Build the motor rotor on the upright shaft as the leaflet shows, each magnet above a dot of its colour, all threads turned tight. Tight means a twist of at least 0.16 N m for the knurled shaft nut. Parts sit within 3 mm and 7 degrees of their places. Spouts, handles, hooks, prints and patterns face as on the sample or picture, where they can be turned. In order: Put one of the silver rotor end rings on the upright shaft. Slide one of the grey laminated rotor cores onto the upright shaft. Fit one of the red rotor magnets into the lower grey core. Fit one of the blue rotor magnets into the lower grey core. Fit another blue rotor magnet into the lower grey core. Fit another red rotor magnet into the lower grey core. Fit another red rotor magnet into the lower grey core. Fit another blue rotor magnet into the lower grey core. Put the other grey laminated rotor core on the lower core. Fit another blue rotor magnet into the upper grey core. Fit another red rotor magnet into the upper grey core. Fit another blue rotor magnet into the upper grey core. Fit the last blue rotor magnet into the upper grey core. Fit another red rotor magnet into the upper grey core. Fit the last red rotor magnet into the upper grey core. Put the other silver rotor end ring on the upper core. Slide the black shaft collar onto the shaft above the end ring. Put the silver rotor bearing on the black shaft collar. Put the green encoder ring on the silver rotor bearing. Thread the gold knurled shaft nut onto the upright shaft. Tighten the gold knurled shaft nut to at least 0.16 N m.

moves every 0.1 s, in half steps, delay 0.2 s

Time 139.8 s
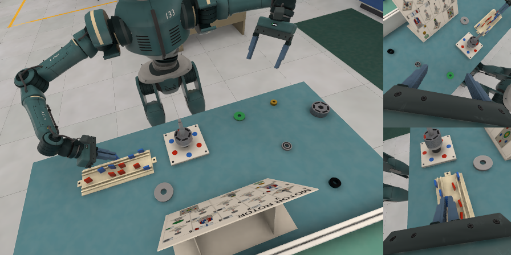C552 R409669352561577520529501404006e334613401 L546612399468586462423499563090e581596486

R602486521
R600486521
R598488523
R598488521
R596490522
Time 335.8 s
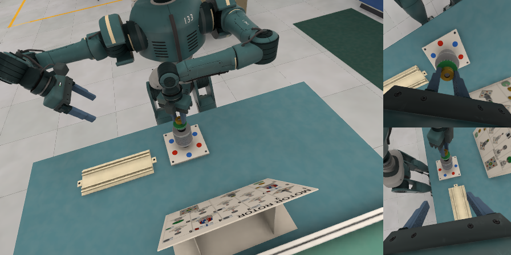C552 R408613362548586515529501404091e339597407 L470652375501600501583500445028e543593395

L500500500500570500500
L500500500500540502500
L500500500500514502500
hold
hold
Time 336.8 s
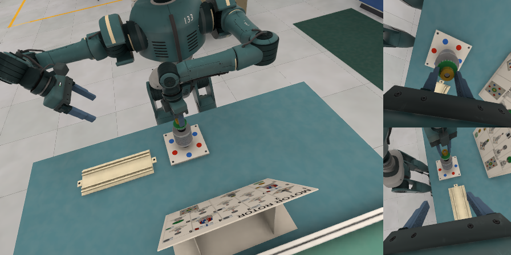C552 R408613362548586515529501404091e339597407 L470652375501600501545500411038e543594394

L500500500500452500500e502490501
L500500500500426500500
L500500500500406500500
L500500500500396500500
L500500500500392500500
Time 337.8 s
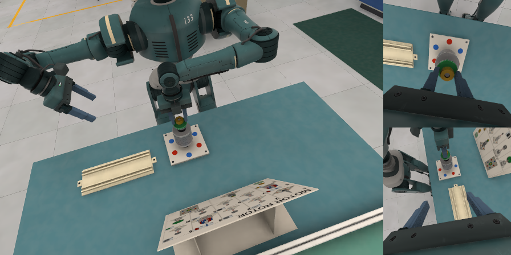C552 R408613362548586515529501404091e339597407 L470652375501600501591499541038e542591395

L500500500500392500500
L500500500502390500500e498488500
L500500500500392500500
L500500500500392500500
L500500500500392500500
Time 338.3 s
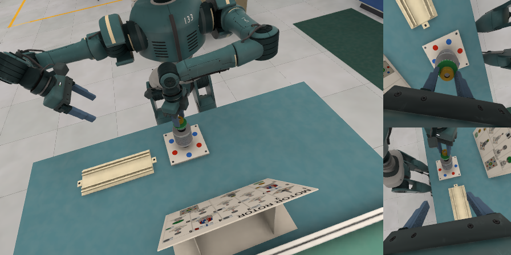C552 R408613362548586515529501404091e339597407 L470652375500600501503499600038e542589395

L500500500500392500500
L500500500500392500500
L500500500500394500500
L500500500500394500500e499484502
L500500500500392500500
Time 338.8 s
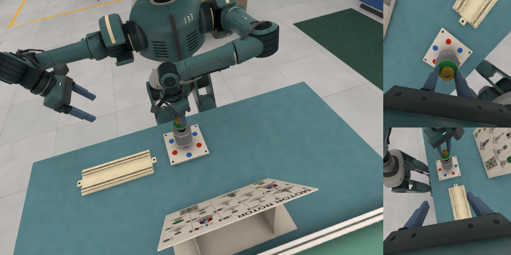C552 R408613362548586515529501404091e339597407 L470652375501600500423500563038e542587395

L500500500500390500500
L498500500500392502500
L500500500502392501500
L500500500502392500500
L500500500500392500500
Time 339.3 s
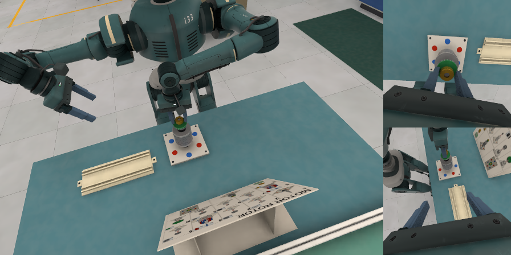C552 R408613362548586515529501404091e339597407 L470652375500600501409500459038e542583396

L500500500500392500500e493476504
L500500500502392500500
L498498500502398500500
L500500500500414500500
L500500500500440500500
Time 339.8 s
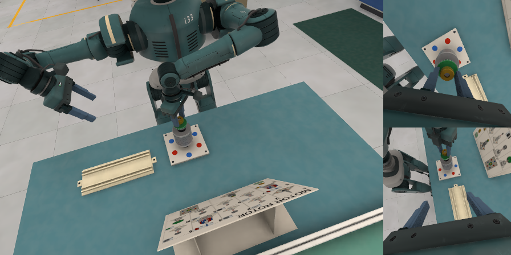C552 R408613362548586515529501404091e339597407 L470652375500600501483501401038e540578396

L500500500500472500500
hold
L500500500500500500500
hold
L500500500500500500462
hold
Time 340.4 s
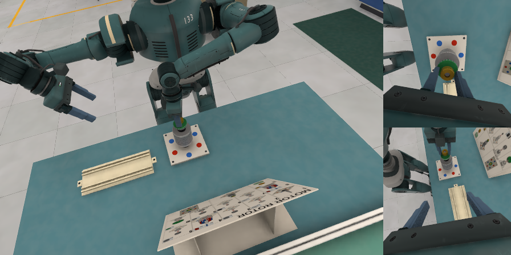C552 R408613362548586515529501404091e339597407 L470652375500600501503501400038e539577397

hold
hold
L500500500500518500500
L500500500500548500500
L500500500500576500500
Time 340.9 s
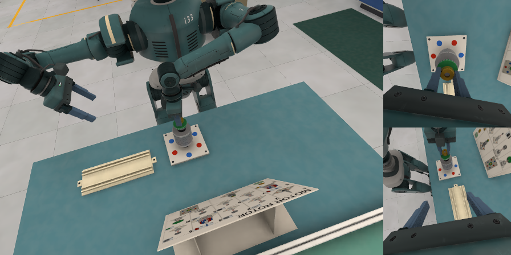C552 R408613362548586515529501404091e339597407 L470652375500600501498501400030e539577397

L502500500500594500500
L502500500500602500500
L502500500498608500500
L502500500498608500500
L500500498498608500500
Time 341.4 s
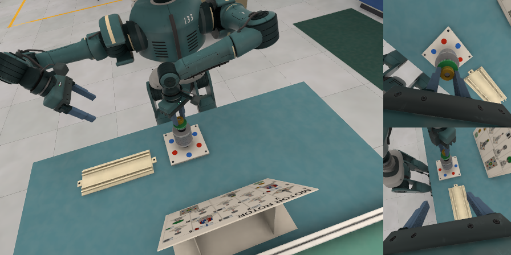C552 R407613362548586515529501404091e339597407 L470652375500600501423501437030e541581396

L500500498498608500500
L500500498498606500500
L500500498498608500500
L500500498498608500500
L500500498499608502500
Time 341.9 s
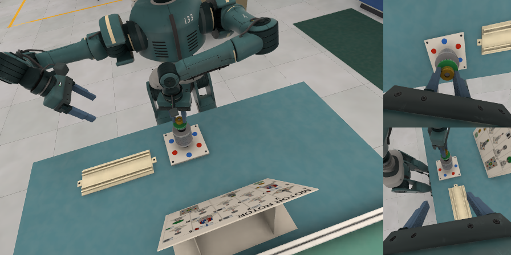C552 R408613362548586515529501404091e339597407 L470652375501600501405501532030e542585395

L500500498499608502500
L498500499499608502500
L498500499500608502500
L498500499500608502500
L498500499500606502500
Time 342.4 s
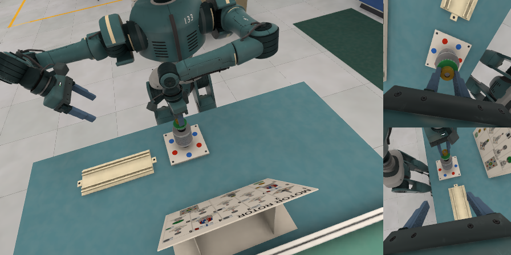C552 R408613362548586515529501404091e339597407 L471652375501600501478499598030e542589395

L498500500500608502500e500500500
L498500500500610502500
L498500500500608502500
L498500500500608502500
L498500500500608500500
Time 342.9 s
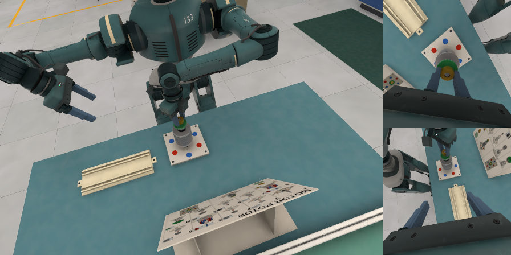C552 R408613362548586515529501404091e339597407 L471652375501600501578499563030e542590395

L498500500500608500500
L499500502500608502500
L500500502500608500500
L500500502500592500500
L500500502500562500500
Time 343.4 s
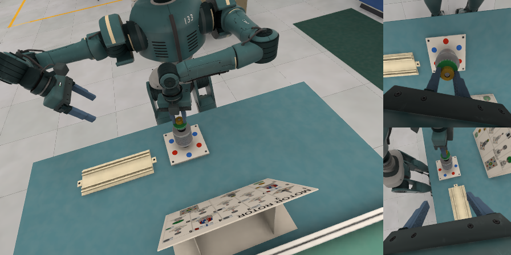C552 R408613362548586515529501404091e339597407 L470652375501600500597499477030e543592395

L500500502500542500500
L500500502500536500500
L500500502500536500500
L500500502500536500500
L502500501500544500500
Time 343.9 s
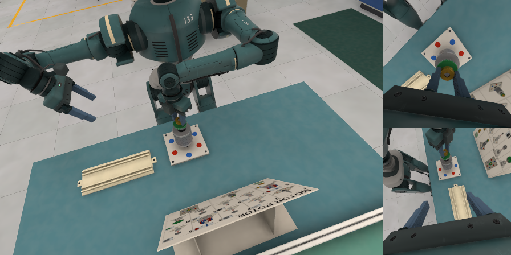C552 R408613362548586515529501404091e339597407 L470652375501600500577500436030e543593395

L502500501500560500500
L502500501500554500500
L502500501500528500500
hold
hold
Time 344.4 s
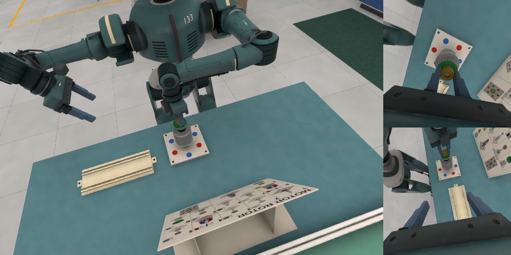C552 R407613362548586515529501404091e339597407 L470653375500600501545500411030e543594394

L502500500500498500510
L502500500500498500508
hold
L500500500
L500500500500494500500
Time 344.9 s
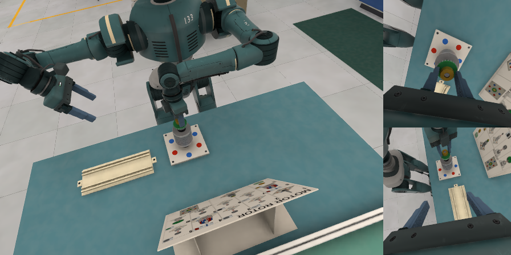C552 R408613362548586515529501404091e339597407 L470652375500600501545500411038e543594395

L500500500500468500500
L500500500500438500500
L500500500500414500500
L500500500500400500500
L500500500500394500500e502490501
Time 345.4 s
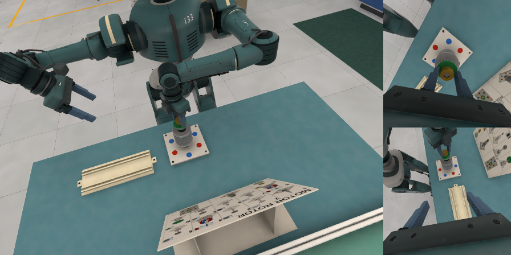C552 R408613362548586515529501404091e339597407 L470652375501600500577500437038e543594395

L500500500500392502500
L499500502500392502500
L500500500502392500500
L500500500502392500500
L500500500500390500500
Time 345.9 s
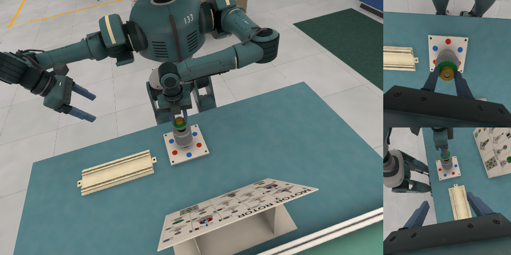C552 R408613362548586515529501404091e339597407 L470653375500600501595499531038e543592395

L500500500500390500500
L500500500500392500500
L500500500500394500500e498488500
L500500500500392500500
L500500500500392500500
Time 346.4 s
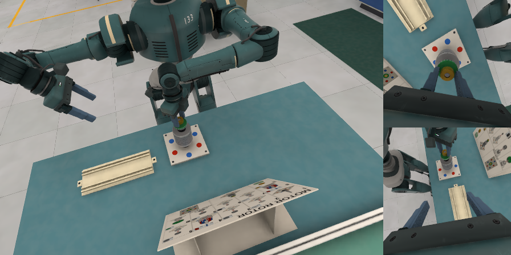C552 R408613362548586515529501404091e339597407 L470653375501600501523499597038e542590395

L500500500500392500500
L500500500500392500500
L500500500500392500500e500488502
L500500500500392500500
L500500500500394500500
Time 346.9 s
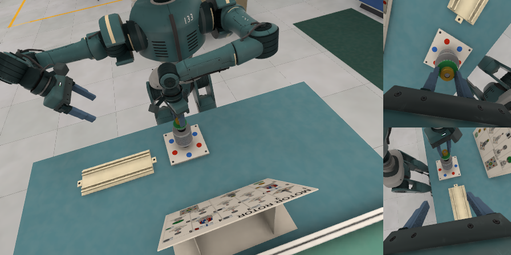C552 R408613362548586515529501404091e339597407 L470653375501600501429500571038e542587395

L500500500500392500500
L500500500500392500500e494484501
L500500500500392500500
L500498500500392502500
L500500500500394502500
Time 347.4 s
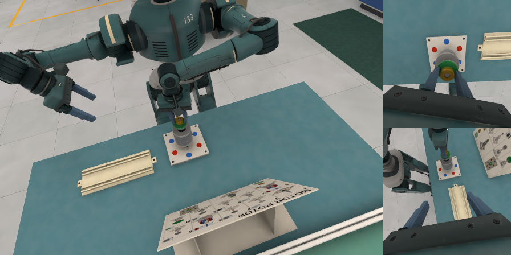C552 R408613362548586515529501404091e339597407 L470653375501600501403501477038e541584395

L500500500500392500500
L498500500502390500500
L498500500502394500500
L500500500500408500500
L500500500500424500500
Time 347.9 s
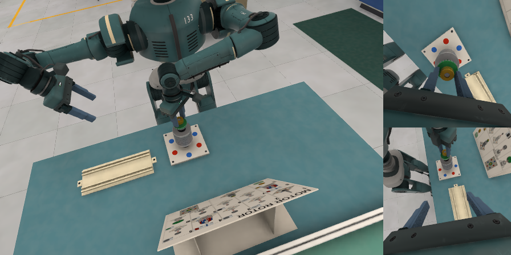C552 R408613362548586515529501404091e339597407 L470653375500600501467501406038e540580396

L500500502500454500500
L500500500500484500500
hold
hold
L500500500500500500462
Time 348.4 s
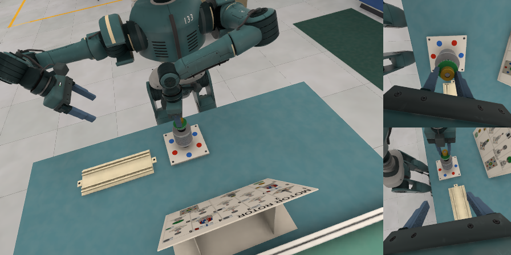C552 R408613362548586515529501404091e339597407 L470653375500600501503501400038e540579396

hold
hold
hold
L500500500500506500500
L500500500500532500500
L500500500500562500500
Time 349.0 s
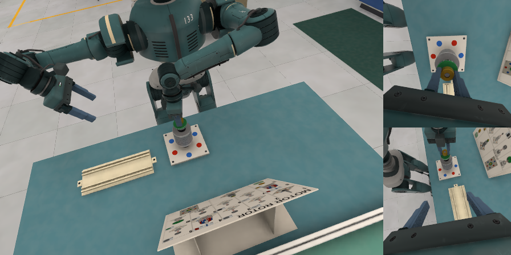C552 R408613362548586515529501404091e339597407 L470653375500600501503501400029e540579396

L500500500500586500500
L500500500500602500500
L500500500500606500500
L500500500500608500500e500508498
L500500500500608500500
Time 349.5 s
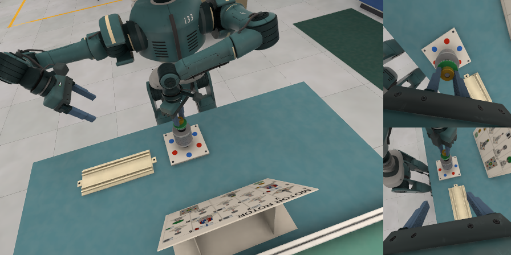C552 R408613362548586515529501404091e339597407 L470653375500600501429501429029e541582396

L500500500498608500500
L500500500498606500500
L500500500500602500500
L500500500500578500500
L500500500500550500500
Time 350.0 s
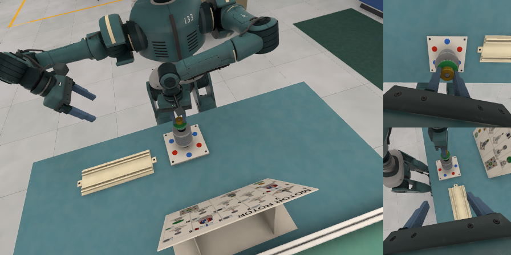C552 R408613362548586515529501404091e339597407 L470653375501600500401501512028e542585395

L500500500500538500500
L500500500500536500500
L500500500500536500500
L500500500500540500500
L500500500500566500500
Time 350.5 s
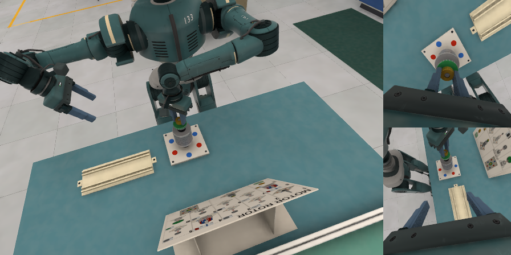C552 R408613362548586515529501404091e339597407 L470653375500600501417500555028e542587395

L500500500500592500500
L500500500500606500500
L500500500500608500500
L500500500500608500500
L500500500500606500500
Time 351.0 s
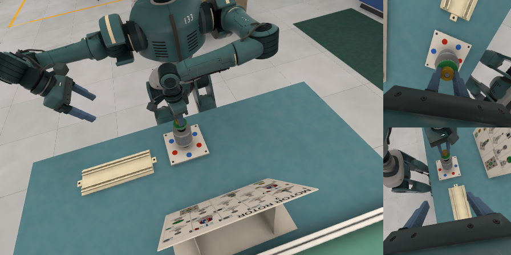C552 R408613362548586515529501404091e339597407 L470653375500600501478499598028e542589395

L500500500500608500500
L500500500500608500500
L500500500498608500500
L500500500498608500500
L500500500500608500500
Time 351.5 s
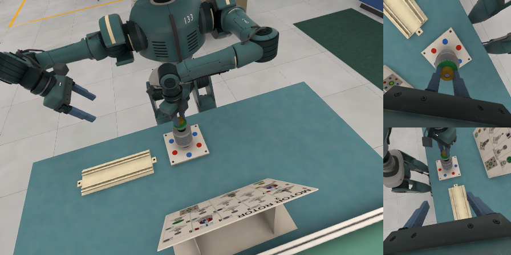C552 R408613362548586515529501404091e339597407 L470653375501600501571499571028e543592395

L500500500500608500500
L500500500499608502500
L500500500500608502500e500498500
L500500500500608500500
L500500500500604502500
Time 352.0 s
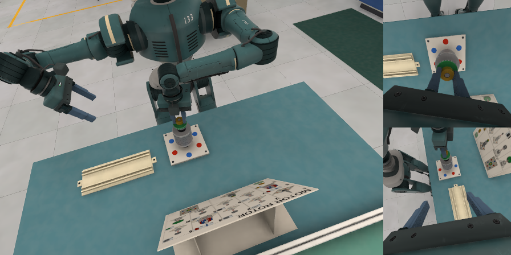C552 R407613362548586515529501404091e339597407 L470653375501600501597499477028e542593394

L500500500500594502500
L500500500500578502500
L500500500500546502500
hold
L500500500500502502500
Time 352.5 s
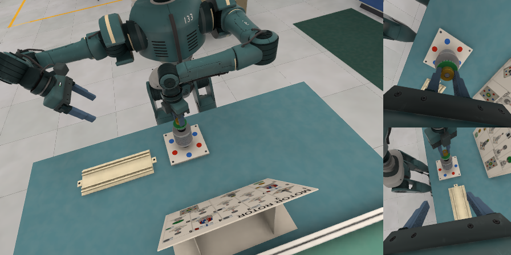C552 R408613362548586515529501404091e339596407 L470653375501600501548500412028e543594394

hold
L500500500500500502510
hold
hold
L500500500500500500500
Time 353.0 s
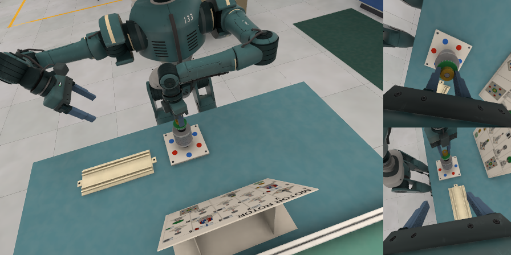C552 R408613362548586515529501404091e339596407 L470653375500600501545500411038e543594394

L500500500500494500500
L500500500500468500500
L500500500500438500500
L500500500500414500500
L500500500500400500500
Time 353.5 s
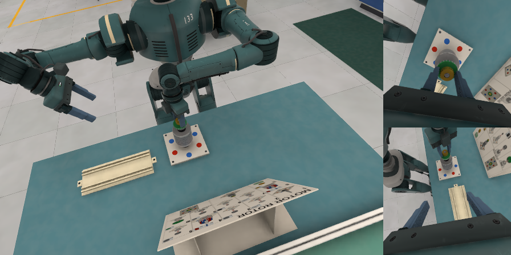C552 R408613362548586515529501404091e339596407 L470653375500600501571500430038e543594395

L500500500500394500500
L500500500500394500500
L500500500502392500500
L500500500502392500500
L500500500500392500500e498488500
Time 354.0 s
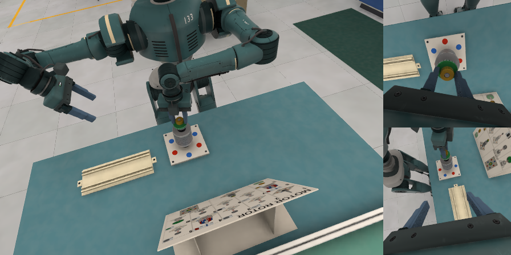C552 R408613362548586515529501404091e339596407 L470653375501600501599499512038e543593395

L500500500500392500500
L500498500500392500500
L500500500500392500500
L500500500500392500500
L500500502500392500500
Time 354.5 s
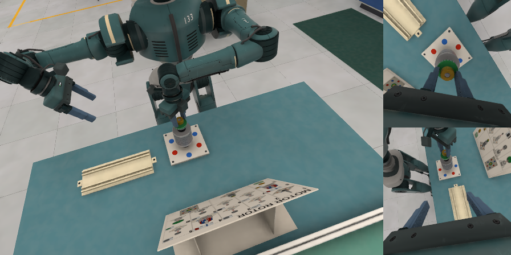C552 R408613362548586515529501404091e339596407 L470653375501600501533499594038e542590395

L500500500500394500500
L500500500500394500500
L500500500500392500500e500488502
L500500500500392500500
L500500500500394500500
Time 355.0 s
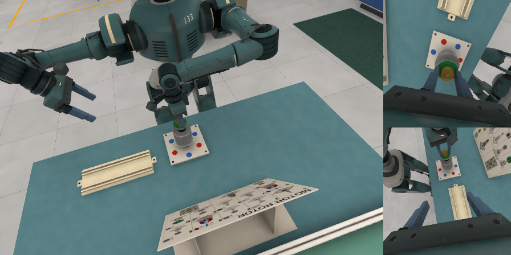C552 R408613362548586515529501404091e339597407 L470653375500600501445500584038e542588395

L500500500500394500500
L500500500500392500500
L500500500500392500500
L500500500500392500500e499484502
L498500500500392500500
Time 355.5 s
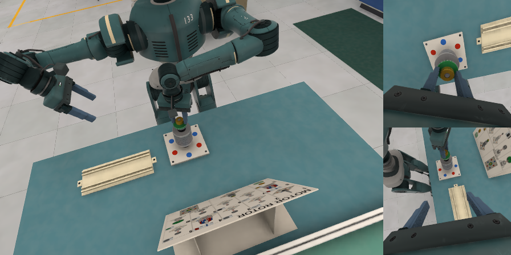C552 R408613362548586515529501404091e339597407 L470653375500600501400500498038e542586395

L498500500502394500500
L500500500502394500500
L500498500500392500500
L500500500500394500500
L500500500500404500500
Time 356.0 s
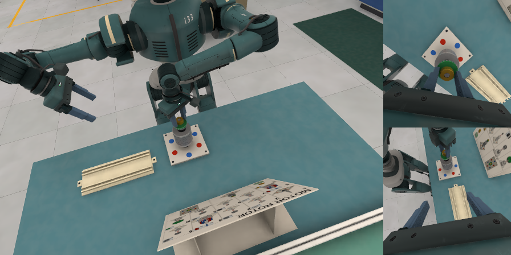C552 R408613362548586515529501404091e339597407 L470653375500600501457501410038e541582396

L500500500500422500500e495482503
L500500500500456500500
L500500500500486500500
hold
L500500500500500500500
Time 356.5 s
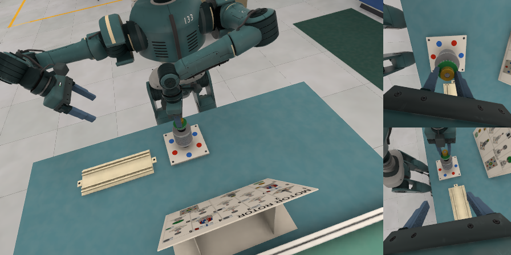C552 R408613362548586515529501404091e339597407 L470653375500600501503501400038e540579396

hold
L500500500500500500462
hold
hold
hold
L500500500500506500500
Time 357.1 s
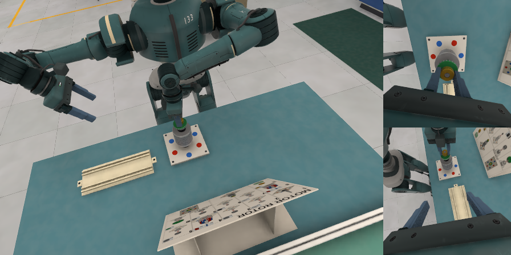C552 R408613362548586515529501404091e339597407 L470653375501600501503501400030e540579396

L500500500500532500500
L500500500500562500500
L500500500500586500500
L500500500500594500500
L500500500500576500500
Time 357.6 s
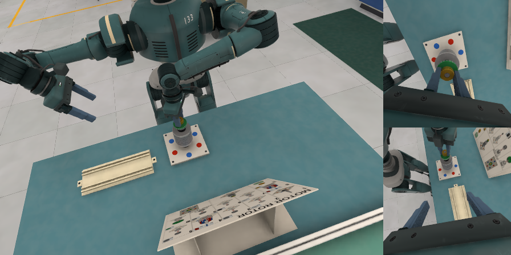C552 R408613362548586515529501404091e339597407 L470653375501600501462501407030e540581396

L500500500500550500500
L500500500500538500500
L500500500500536500500
L500500500500536500500
L500500500500540500500
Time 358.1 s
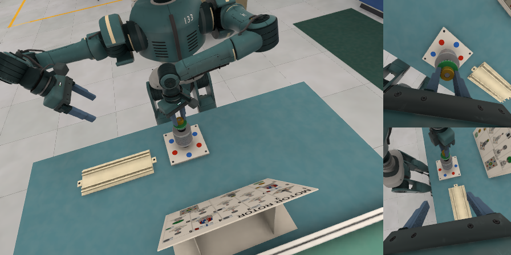C552 R408613362548586515529501404091e339597407 L470653375501600501421501439030e541583396

L500500500500564500500
L500500500500592500500
L500500500500606500500
L500500500500608500500
L500500498500608500500
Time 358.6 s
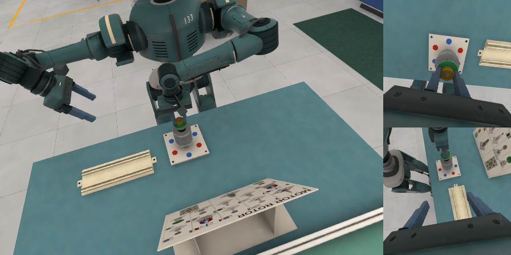C552 R408613362548586515529501404091e339597407 L470653375501600501400501502030e542586395

L500500498499608502500
L500500498499608502500
L500500500500608500500
L500500500500608500500
L500500500500608500500
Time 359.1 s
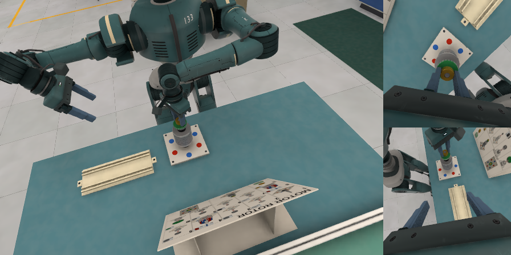C552 R408613362548586515529501404091e339597407 L470653375501600501449500586030e542589395

L500500500500608500500
L500500500500608500500e500502500
L500500500500608500500
L500500500500606500500
L500500500500608502500
